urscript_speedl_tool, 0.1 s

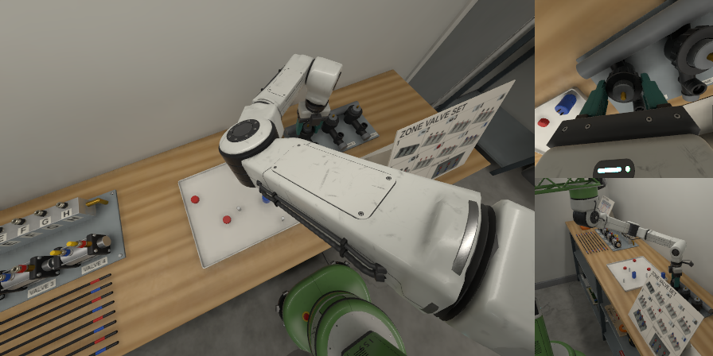R 152 563 427, 0 100 0, 99 0 12, 58. Base. Head -28 68. Camera 629, 0 93 37, 100 0 0

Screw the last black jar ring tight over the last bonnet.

speedl(in_tool([0.000, 0.000, 0.000, 0.00, 0.00, 0.21]), a=5)
rq_move(57)
set_base([0.000, 0.000, 0.00])
set_head([0.00, 0.00])
